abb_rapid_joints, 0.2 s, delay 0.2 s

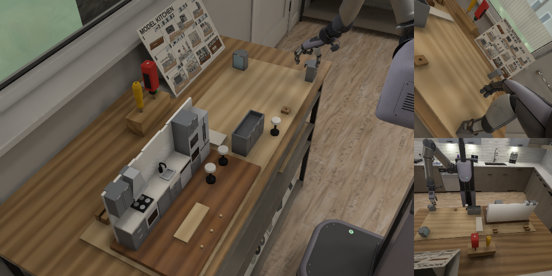R joints 148 14 -27 128 -58 27 27, 419 -291 124, 0 1 -100, 100 9 0, 59, tips 13 4 105, 20 76 105, 6 76 105, -8 34 55. Torso joints 827. Base. Camera 102 1023 993, 37 -62 -69, -88 -48 -4
MoveAbsJ [147.9,14.5,-27.0,128.4,-58.5,27.3,27.4], vmax, fine, tool0;
g_MoveTo 59.5;
Set_thumb [13.0,3.6,104.6];
Set_index [19.7,75.6,105.4];
Set_middle [5.8,75.7,105.2];
Set_ring [-8.4,33.9,55.3];
Set_torso [826.9];
Set_base [0.0,0.0,0.0];

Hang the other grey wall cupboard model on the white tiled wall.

MoveAbsJ [148.0,14.1,-26.8,128.6,-58.1,27.3,27.3], vmax, fine, tool0;
g_MoveTo 59.3;
Set_thumb [13.0,3.4,104.6];
Set_index [19.4,75.7,105.4];
Set_middle [5.7,75.9,105.2];
Set_ring [-8.4,34.1,54.8];
Set_base [0.1,-60.4,0.0];
